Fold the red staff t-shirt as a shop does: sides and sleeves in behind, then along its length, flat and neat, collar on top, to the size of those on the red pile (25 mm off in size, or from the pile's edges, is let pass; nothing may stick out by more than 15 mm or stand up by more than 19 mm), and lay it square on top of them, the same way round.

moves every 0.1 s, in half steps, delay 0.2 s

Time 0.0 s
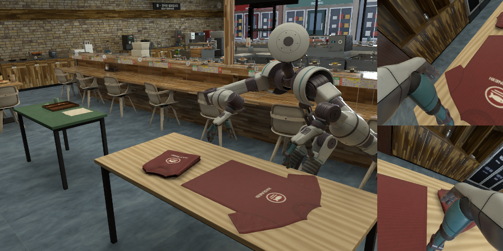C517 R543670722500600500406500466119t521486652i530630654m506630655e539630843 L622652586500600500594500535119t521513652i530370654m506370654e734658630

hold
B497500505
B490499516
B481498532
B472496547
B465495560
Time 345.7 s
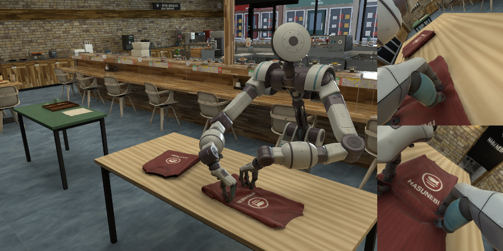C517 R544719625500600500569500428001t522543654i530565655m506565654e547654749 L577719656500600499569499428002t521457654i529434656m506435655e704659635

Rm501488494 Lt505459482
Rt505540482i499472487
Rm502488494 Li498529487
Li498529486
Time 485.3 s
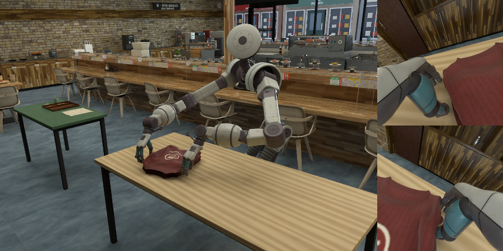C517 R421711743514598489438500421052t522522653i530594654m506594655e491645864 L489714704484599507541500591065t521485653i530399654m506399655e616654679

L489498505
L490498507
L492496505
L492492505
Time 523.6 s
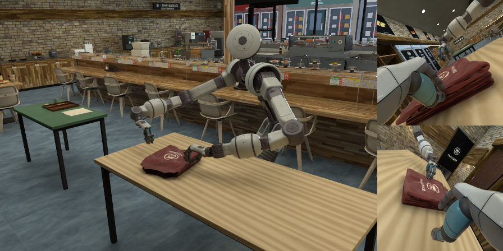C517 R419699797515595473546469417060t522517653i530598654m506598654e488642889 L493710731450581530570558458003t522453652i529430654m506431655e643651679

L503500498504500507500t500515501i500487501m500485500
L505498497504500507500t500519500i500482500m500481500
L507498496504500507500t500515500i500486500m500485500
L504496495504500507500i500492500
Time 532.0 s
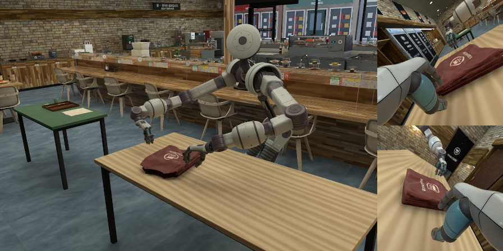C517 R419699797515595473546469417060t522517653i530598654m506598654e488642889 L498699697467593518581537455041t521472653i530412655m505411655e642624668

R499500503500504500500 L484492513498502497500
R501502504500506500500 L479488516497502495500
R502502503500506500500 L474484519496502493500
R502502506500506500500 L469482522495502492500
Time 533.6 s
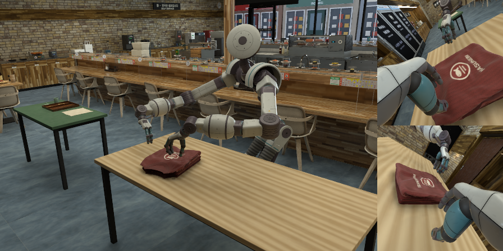C517 R419700802508596474526473407060t522517653i530598654m506598654e492647905 L469690718494600504585507448048t521476653i530408655m505407655e603639673

R500500507501510502500 L452496533492500488500
R500500507503510501500 L452498533492500488500
R502498506502510499500 L452498533491500487500
R502500506500508500500 L452498533490500488500
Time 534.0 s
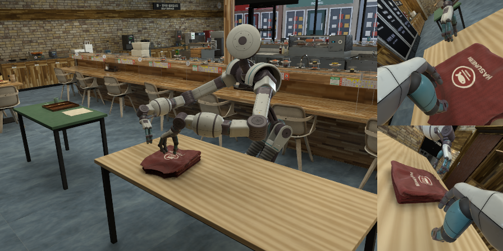C517 R419700803506597475518474405060t522517653i530598654m506598654e493647910 L460689724504600498586495449048t521476653i530408655m505407655e587641679

R500504507501510502500 L452498533491500489500e425494532
R500502507501510502500 L452498533492500488500
R502502506500510500500 L454498532492500488500
R500502507502510499500 L454500532492500488500
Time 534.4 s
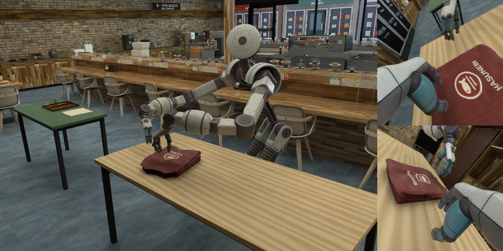C517 R419700804504597475512475404060t522517653i530598654m506598654e495648914 L450689731514599492585484449048t521476653i530408655m505407655e570641686

R500502507503510501500 L454502532491500487500
R500500507501510502500 L452502533491502487500
R502500506500510500500 L451504534491502489500
R500500507500510500500 L447510537491500489500
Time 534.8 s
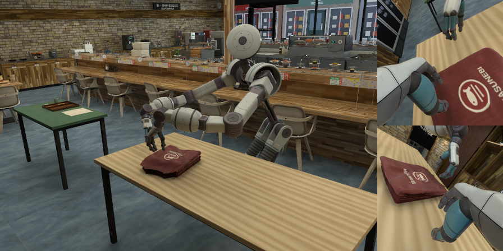C517 R419700806502597476505476403060t522517653i530598654m506598654e496648918 L440689738524596487582473450048t521476653i530408655m505407655e555639696

R500500507501508502500 L445514536491500489500
R502502506503508501500 L445520536492500488500
R500502507502510499500 L446524535492500488500
R500502507500510500500 L452528533490500488500
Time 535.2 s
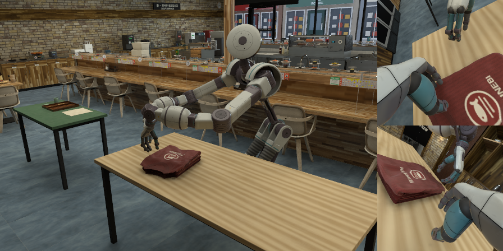C517 R419701807500597477497477403060t522517653i530598654m506598654e497648922 L428693746534592481579461452048t521476653i530408655m505407655e539637710

R501502509501510502500 L461530528491500489500
R502500506503510501500 L469530522491500489500
R501500504502510499500 L482530512491500489500
R501500504500508500500 L489528505492502491500
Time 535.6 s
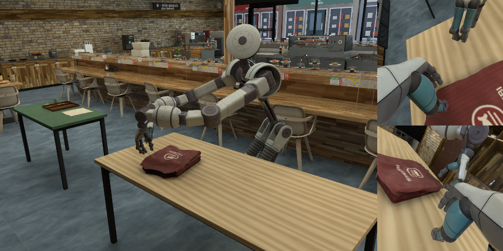C517 R419701809498598478491478403060t522517653i530598654m506598654e498648925 L421698751542588476575452455048t521476653i530408655m505407655e527634726

R501502504500506500500 L497530499495502492500
R501502504501504502500 L498524501495500492500
R501500502501504502500 L498518501494500494500
R501500502e499492506 L500514500495500496500
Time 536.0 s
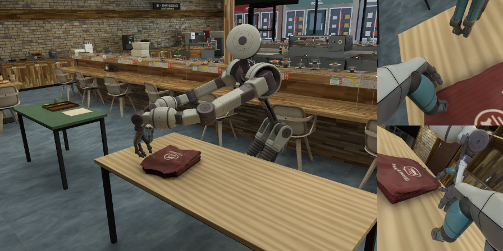C517 R419701810497598479486479403060t522517653i530598654m506598654e499647927 L420704752548583472571444457048t521476653i530408655m505407655e521633735

L500508500
hold
hold
hold
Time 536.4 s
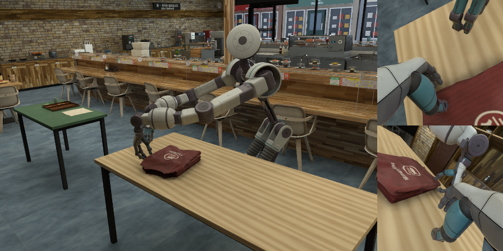C517 R419701810496598479485479403060t522517653i530598654m506598654e499646928 L420705752549582470570442458048t521476653i530408655m505407655e520633738

L499504498499500498500
L501508497
L501508497499500498500
L501508497499500498500
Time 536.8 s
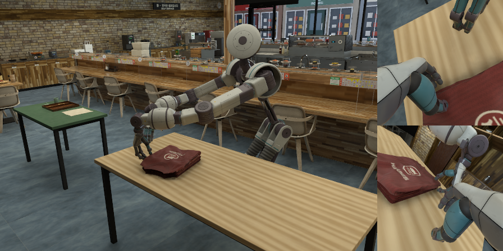C517 R419701810496598479485479403060t522517653i530598654m506598654e499646928 L420706751550581470570442458048t521476653i530408655m505407655e520633739

L499508498498500497500
L499508498
hold
hold
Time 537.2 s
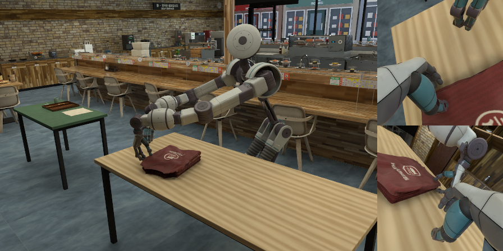C517 R419701810496598479485479403060t522517653i530598654m506598654e499646928 L420708751552580469568440459048t521476653i530408655m505407655e518632742

L502500499
hold
Lt500498500i500502500m500502500
L502500499499500498500t500494500i500505500m500505500
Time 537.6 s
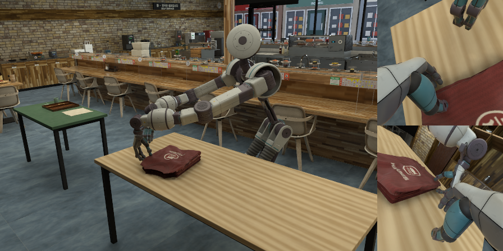C517 R419701810496598479485479403060t522517653i530598654m506598654e499646928 L421708751551580469569440459048t521476653i530408655m505407655e519633741

L503502498t500491500i500508500m500509500
L505502497499500498500t500490500i500510500m500510500
L505502497498500497500t500490500i500511500m500511500
L505502497t500491500i500507500m500505500
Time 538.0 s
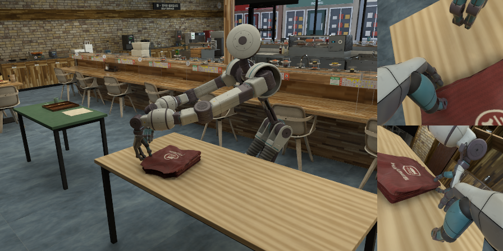C517 R419701810496598479485479403060t522517653i530598654m506598654e499646928 L421708750552579468568439459031t521467653i530416655m505416655e519633741

L505502497498500497500t500496500i500505500m500506500
L505504497t500498500i500504500
L503502498498500497500t500501500i500501500m500501500
L505502497t501488497i499509497m501504498
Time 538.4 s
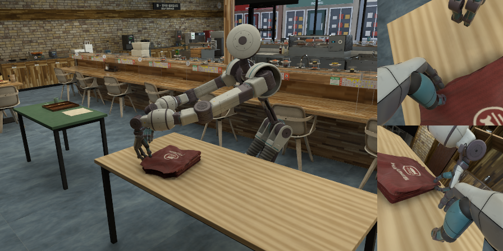C517 R419701810496598479485479403060t522517653i530598654m506598654e499646928 L422709750554578467567437460016t522460653i530425655m505424655e518633742

L508502497500500500500t502476492i499516494m501508496
L508504495t502476491i499516494m500508496
L508502495t502484494i500511496m500505498
L507502496501500502500t501488496i500509497m500503500e509500480
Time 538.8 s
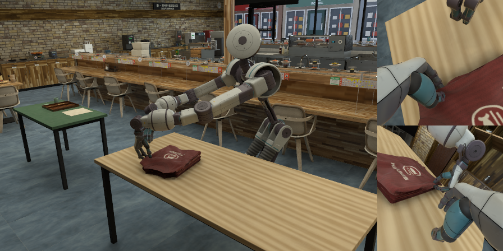C517 R419701810496598479485479403060t522517653i530598654m506598654e499647928 L424709749554577467566436460002t522452651i529430653m506429652e519633740

L507504496t501490497i500508498m500502500
L507504496t500492498i500506498
Lt500495499i500505499m500501500
Lt500498499i500503499
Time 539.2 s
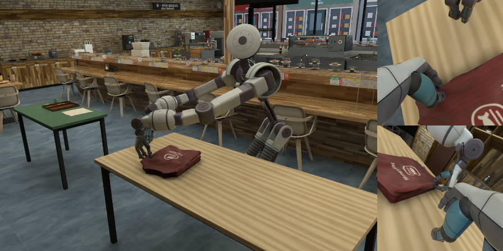C517 R419701810496598479485479403060t522517653i530598654m506598654e499646928 L425709748553578467567437460003t522453652i529430653m506429653e521633737

Lt500499500i500502500m500500501
Lt499500500i500501500
Lt499501500m500499500
Lt500501500
Li500499500m500499500
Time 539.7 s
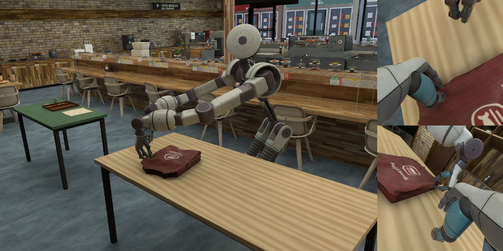C517 R419701810496598479485479403060t522517653i530598654m506598654e499646928 L425709748554578468567437460005t522455652i529431654m506429654e521634737

Lt500500501
Lt500500501
hold
L500502500t500503500i500496501m500497501
L498502501t500510500i500488501m500489501
L497502502t500518500i500480501m500482501
L497500502t500517500i500481501m500483500
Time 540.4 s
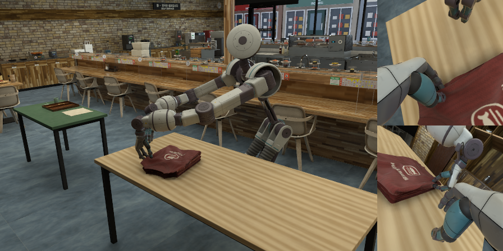C517 R419701810496598479485479403060t522517653i530598654m506598654e499646928 L425709748554578468567437460009t522457653i529430654m506427654e521633737

L494498502i500488500m500489500
L494496502499500498500m500496500
L493496504
L494496506
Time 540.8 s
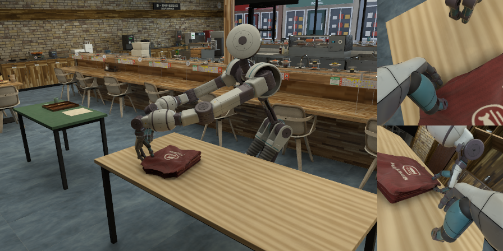C517 R419701810496598479485479403060t522517653i530598654m506598654e499646928 L424709749554577467566437460048t522476653i529408654m506408654e519633740

L495498503
L495498503501500502500
L495496503
L495496503
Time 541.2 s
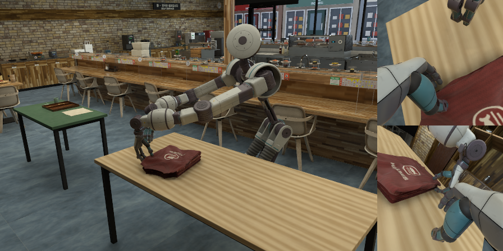C517 R419701810496598479485479403060t522517653i530598654m506598654e499646928 L422708750554577467566436460048t521476653i529407654m506408655e518632742

L493494504501500502500
L493496504
L495496503
L493496504
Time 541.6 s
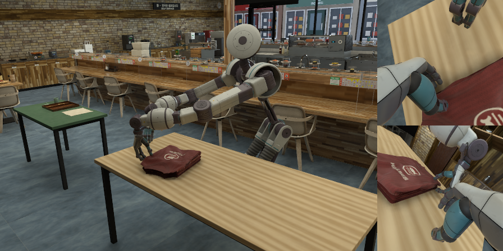C517 R419701810496598479485479403060t522517653i530598654m506598654e499646928 L421707750554578468567438460048t521476653i529407654m506408655e518631742

L497496507501500502500
L504496514
L512498518501500502500
L515498523502500503500
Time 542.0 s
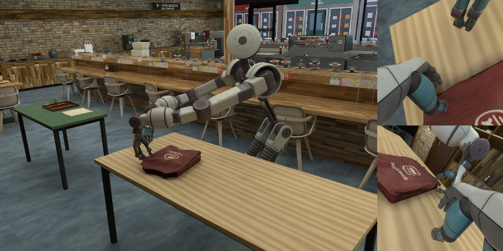C517 R419701810496598479485479403060t522517653i530598654m506598654e499646928 L420707752553579468567438460048t521476653i529407654m506408655e518631742

L516498525502500503500
L516496525
L514496525503500501500
L513498520503500501500
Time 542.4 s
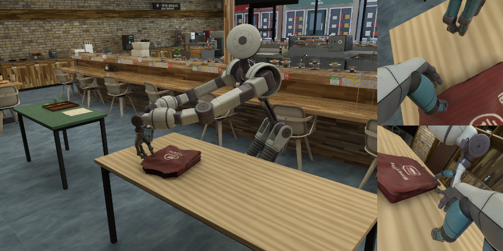C517 R419701810496598479485479403060t522517653i530598654m506598654e499646928 L423706757551580469569440459048t521476653i529407654m506408655e521634737

L510498515501500502500
hold
hold
hold
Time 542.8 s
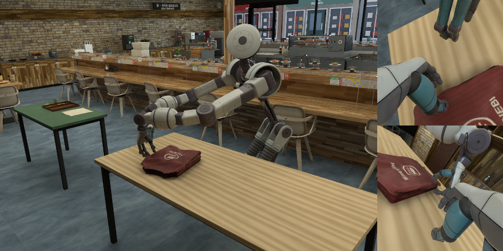C517 R419701810496598479485479403060t522517653i530598654m506598654e499646928 L426705761550581469569441458048t522476653i529407654m506408655e523636734

Lt500499500
R502500506 L502502503t500498500
R503500512 L506506506t500494500i500503500m500502500
R504500517 L507506507t500499500i500501500
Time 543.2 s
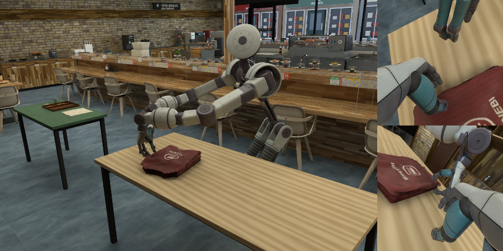C517 R419701810496598479485479403060t522517653i530598654m506598654e499646928 L426706761550581470569441458048t522475653i529407654m506408655e523636735

R504500517 L507506507t500501500i500501500m500501500
R504500517 L507506507
R504500517 L507508507
L505504504
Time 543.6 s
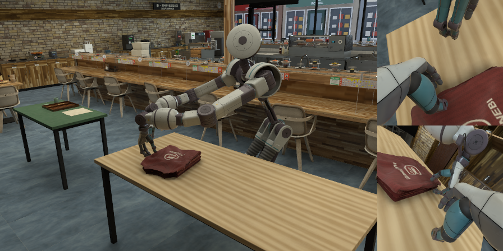C517 R420701814496598479485479403060t522517653i530598654m506598654e500646931 L427707762550581470569441458045t521474653i529409654m506409655e524637734

hold
hold
R500502500
hold
L501500502499500498500
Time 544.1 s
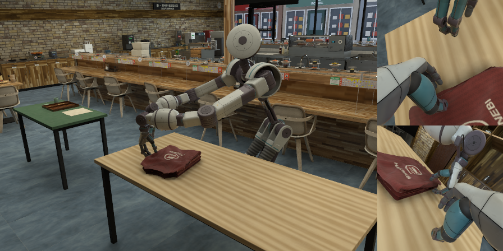C517 R420701815496598479485479403060t522517653i530598654m506598654e501646932 L428707763550581470569441458045t521475653i529409654m506409655e524638733

Lt500497500i500503500m500504500
L502500499t500494500i500506500m500507500
L504502495t500491500i500509500m500510500
L507504496t500489500i500510500m500510500
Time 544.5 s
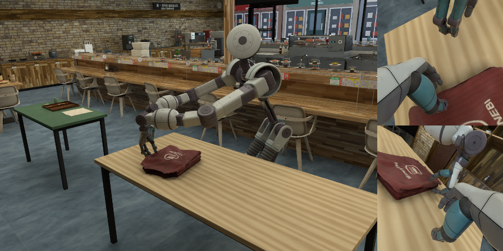C517 R420701815496598479485479403060t522517653i530598654m506598654e501646932 L428707763551580469569441459039t522472653i529412654m506413655e524638734

L507502496t500490500i500511500m500505500
L505502497t500497500i500505500m500505500
L505502497501500502500t500497500i500504500m500504500
L505502497t500495499i500504499m500502499
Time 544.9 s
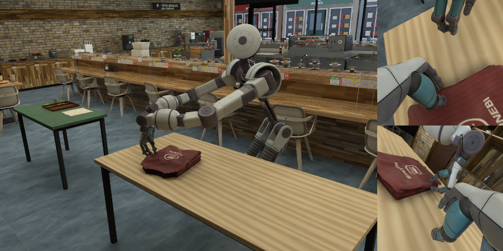C517 R420701815496598479485479403060t522517653i530598654m506598654e501646932 L429708762551581469569441459018t522461653i529424655m506423655e525638732

L507502496501500502500t501482494i500512496m500506497
L507502496502500503500t503472490i500518493m500509496e509500480
L507502496504500507500t502482493i500512496m500507498
L507500496507500507500t501487495i500509497m500504499
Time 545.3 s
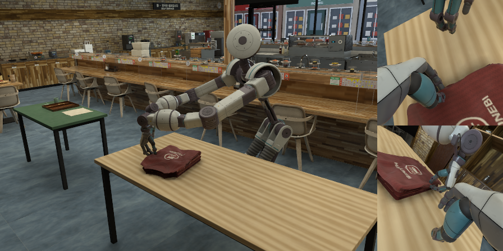C517 R420701815496598479485479403060t522517653i530598654m506598654e501647932 L431709761549582470570442458002t522452651i530431653m506428653e527639729

L508502495507500507500t501490497i500508498
L508504495507500510500t501493498i500505498m501502499
L508504495505500508500t500496499i500503499m501501500
L505502497503500505500t500498500i500502500
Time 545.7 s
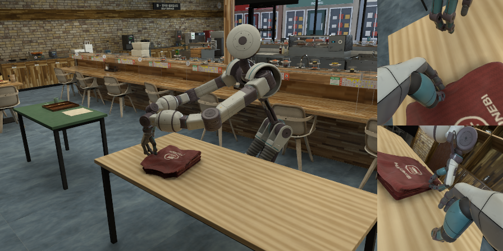C517 R420701815496598479485479403060t522517653i530598654m506598654e501647932 L432709761544586473573449455002t522452651i530431653m506428653e532641723

Lt500500501i500501500m500500501
Lt499502501i500500501
hold
hold
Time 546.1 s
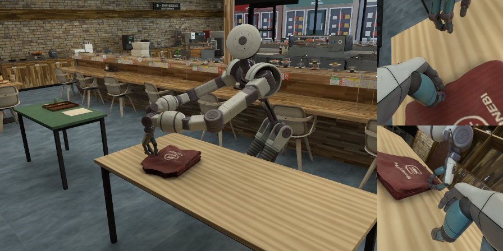C517 R420701815496598479485479403060t522517653i530598654m506598654e501647932 L432709760541587475575451455004t522454652i530431654m506428654e533642721

hold
Lt500501500
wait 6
Li500499500
L498500501499500498500t500503501i500497501m499498501
L495500503496500493500t500512501i500487501m499489501
L493500504495500492500t500521501i500478501m500483501
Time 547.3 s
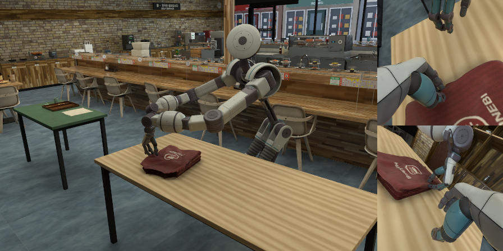C517 R420701815496598479485479403060t522517653i530598654m506598654e501647932 L432709760542587474574451455007t522456653i530430654m506428654e533642721

L491498504495500492500t500521500i500478500m500483500
L493496504496500493500i500486499m500485499
L495496503496500493500
L495498503497500495500m500495500
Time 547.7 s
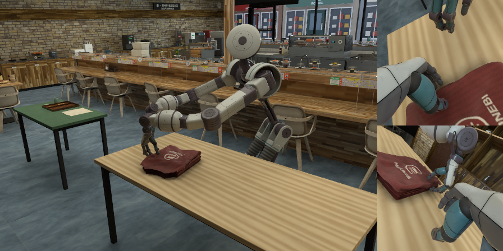C517 R420701815496598479485479403060t522517653i530598654m506598654e501647932 L431708761547583472571445457051t521478653i530406655m506408654e529640727

L493498504497500495500
L492498503
L493496504
L495496503
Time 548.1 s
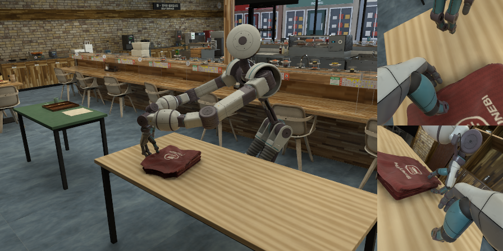C517 R420701815496598479485479403060t522517653i530598654m506598654e501647932 L430708762550581470569441458056t521480653i530404654m506403654e526638731

L495496503
L493496504
L493496504
L495498503499500498500
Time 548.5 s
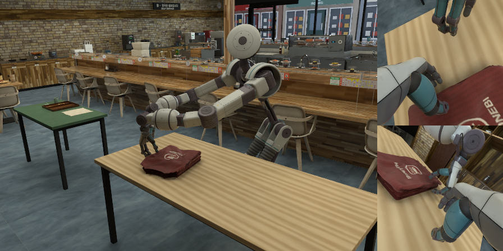C517 R420701815496598479485479403060t522517653i530598654m506598654e501647932 L429707762550581470569441458056t521480653i530404654m506403654e525638732

L495498503
L494496502500500500500
L492494495501500502500
L490494488502500503500
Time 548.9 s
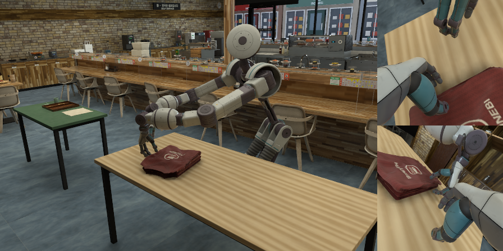C517 R420701815496598479485479403060t522517653i530598654m506598654e501647932 L427706763551581470569441458056t521480653i530404654m506403654e523637734

L488494482502500506500
L485492477504500509500
L483492473507500510500
L480492470507500510500
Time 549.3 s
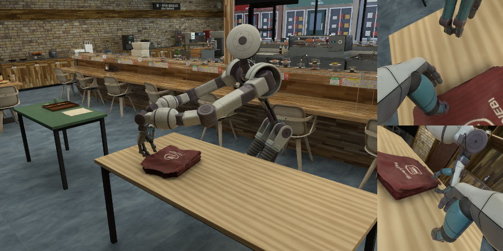C517 R420701815496598479485479403060t522517653i530598654m506598654e501647932 L425705760547583471571444457056t521480653i530404654m506403654e524636732

L481494467505500508500
L481496467505500508500
L482498469505500508500
L484500468504500509500
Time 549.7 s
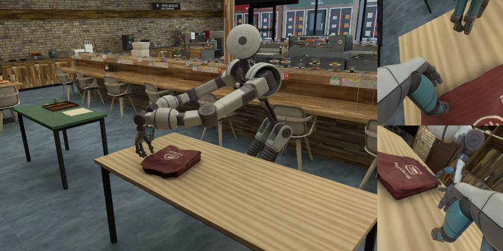C517 R420701815496598479485479403060t522517653i530598654m506598654e501647932 L420704752541588476575452454056t521480653i530404654m506403654e525636729

L484502468503500508500
L485504467503500505500
L485504467503500505500
L486506468503500505500
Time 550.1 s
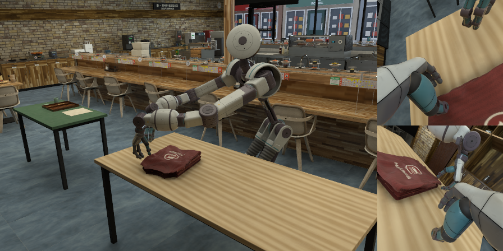C517 R420701815496598479485479403060t522517653i530598654m506598654e501647932 L417704746537590478577456453056t521480653i530404654m506403654e526635728

L489506472502500506500
L493506478501500504500
L496506483502500503500
L498504489
